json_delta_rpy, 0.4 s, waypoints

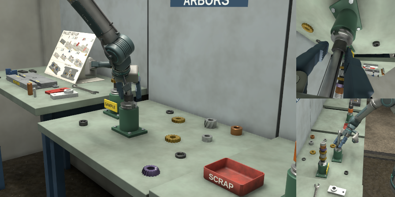R 657 -24 149, 29 57 -77, -89 46 0, 48. Base. Camera 144 -1200 473, 45 86 -26, 89 -47 0

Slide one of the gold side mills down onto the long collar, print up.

{"arm": {"position": {"x": -22.8, "y": -41.1, "z": 79.6}, "rotation": {"roll": 0.0, "pitch": -0.1, "yaw": 0.0}}}
